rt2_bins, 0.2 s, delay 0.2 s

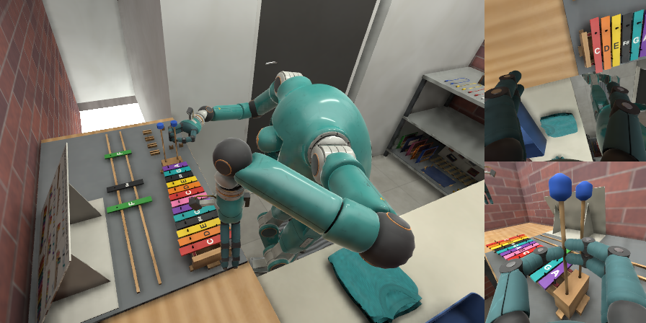R 495 -107 979, 52 85 2, 85 -52 -1, 1, tips 0 -11 129, 12 8 130, -12 8 130. L 340 402 1080, 0 0 -100, 0 -100 0, 126, tips 0 75 145, 12 -74 147, -12 -74 147. Base. Camera 396 797 1646, -14 -75 -65, -99 12 8

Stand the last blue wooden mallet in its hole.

0 126 125 128 128 128 128 224 128 129 128 128 128 128 128 128 128 128 128 128 128 128 128 0 128 128 128 128 128 128 128 128 128 128 128 128
